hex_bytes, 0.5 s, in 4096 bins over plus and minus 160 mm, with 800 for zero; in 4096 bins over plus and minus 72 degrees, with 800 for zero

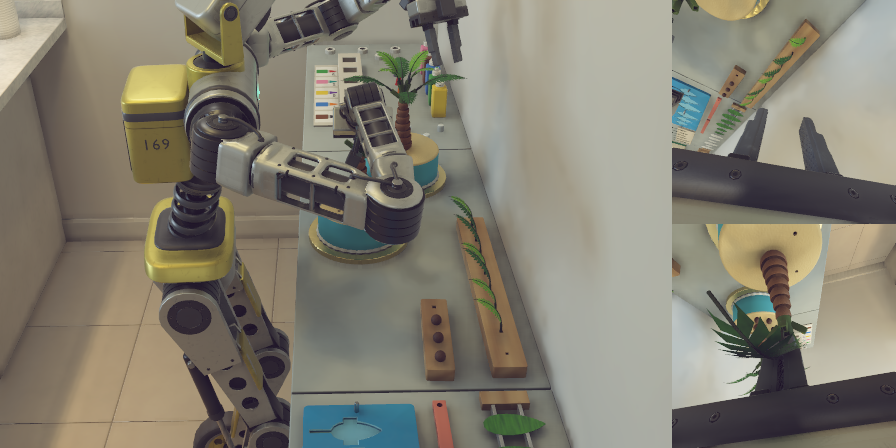R 42 732 1467, -1 69 72, -100 0 -1, 3. L 217 607 1571, 20 88 -43, 91 0 42, 37. Base. Camera 1001, -1 54 84, 100 1 0

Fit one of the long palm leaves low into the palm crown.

7EC8028B8800800800F0E800800800800800800A98800800800
